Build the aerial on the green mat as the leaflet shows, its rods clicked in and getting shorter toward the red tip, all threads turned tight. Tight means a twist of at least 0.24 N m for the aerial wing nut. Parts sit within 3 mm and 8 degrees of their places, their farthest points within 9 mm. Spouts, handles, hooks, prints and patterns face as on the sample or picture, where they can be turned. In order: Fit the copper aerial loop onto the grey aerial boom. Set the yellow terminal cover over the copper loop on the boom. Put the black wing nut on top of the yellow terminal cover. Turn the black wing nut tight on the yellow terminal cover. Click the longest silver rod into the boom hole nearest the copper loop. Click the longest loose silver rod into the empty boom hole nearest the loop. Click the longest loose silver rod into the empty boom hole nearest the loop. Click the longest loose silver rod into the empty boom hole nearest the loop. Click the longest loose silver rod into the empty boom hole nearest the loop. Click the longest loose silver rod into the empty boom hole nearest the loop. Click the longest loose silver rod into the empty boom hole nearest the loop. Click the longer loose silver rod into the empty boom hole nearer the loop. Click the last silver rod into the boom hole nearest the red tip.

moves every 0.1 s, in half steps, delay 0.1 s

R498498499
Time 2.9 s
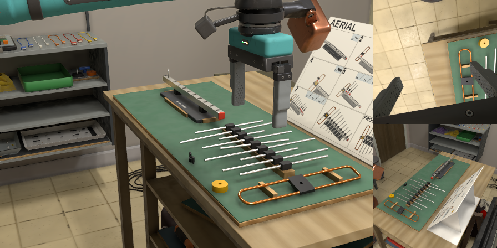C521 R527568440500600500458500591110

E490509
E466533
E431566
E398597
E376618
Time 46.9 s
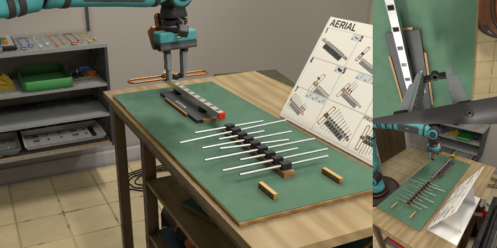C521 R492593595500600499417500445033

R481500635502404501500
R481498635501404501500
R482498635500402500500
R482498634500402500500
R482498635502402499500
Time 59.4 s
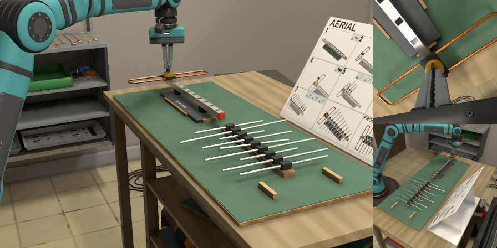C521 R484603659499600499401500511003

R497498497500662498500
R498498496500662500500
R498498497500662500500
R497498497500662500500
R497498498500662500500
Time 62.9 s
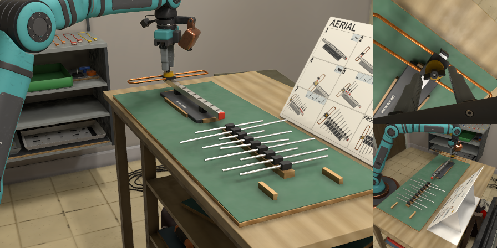C521 R484603659500600500522500598043

R498496498500340500500
R498496498502342500500
R499496498502342501500
R499496497502342501500
R500496497500340500500
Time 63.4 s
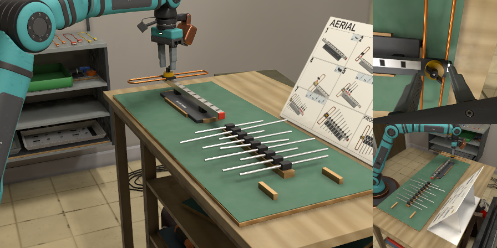C521 R484603659500600500428500569043

R500498497500340500500
R498498496500340500500
R499496496500342500500
R500496496500342500500
R500496498500342500500
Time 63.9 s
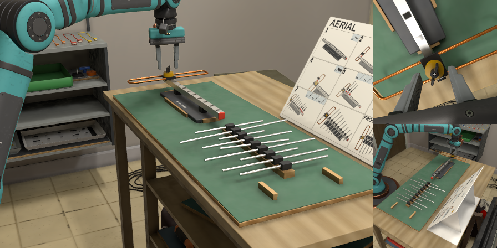C521 R484603659500600499404500474043

R499498497499340502500
R498498499499340502500
R499496499500340500500
R499496498500342500500
R499496498500342500500
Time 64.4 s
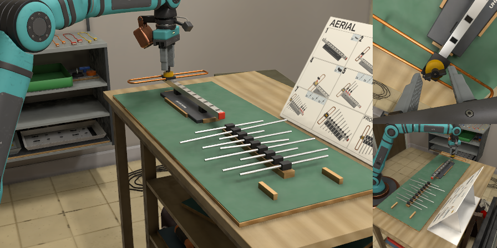C521 R484603660501600500473500404043

R499496496500342500500
R500498498500348500500
R499496498500386500500
R499496497500430500500
hold
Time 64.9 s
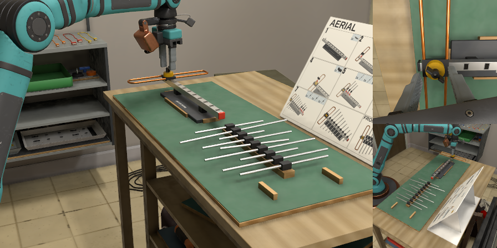C521 R484603659500600500561500421043

hold
hold
hold
hold
R499498499500500500460
R499498499500500500460
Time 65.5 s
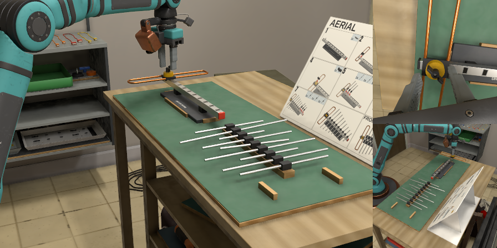C521 R484603659500600500568500426043

R499498499500500500470
hold
hold
hold
R499496499500508500500
R499496499500546500500
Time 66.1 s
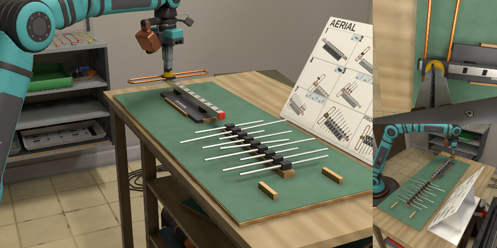C521 R484603659500600500568500426003

R497496497500590500500
R497496497500628500500
R497496498500648500500
R498496499500658500500
R498496498500660500500
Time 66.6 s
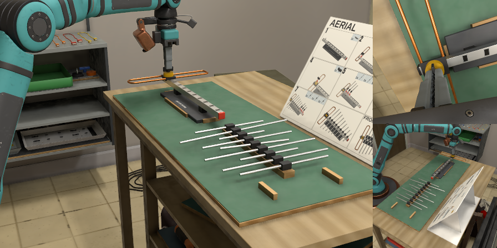C521 R484603659500600499522499402003

R498496498502662500500
R498498498502660498500
R497498499501660497500
R497498499501660497500
R497498500500662500500
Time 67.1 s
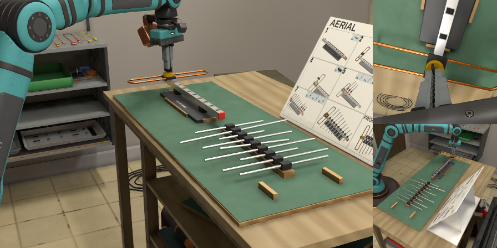C521 R484603659500600499428499431003

R498498499500662500500
R498498499500662500500
R498498500500660500500
R498498500500660500500
R498498501500660500500
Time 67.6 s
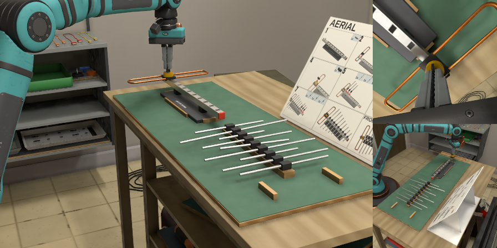C521 R484603659499600500404499526003

R498498501499662498500
R500498500499662498500
R500498500500662500500
R500498500500660500500
R500498500500660500500
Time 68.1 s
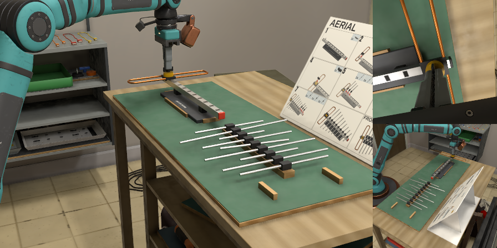C521 R484603659500600500473500596003

R500498500500660500500
R500498498500662500500
R499498498500662500500
R499498498500662500500
R499498499500660500500
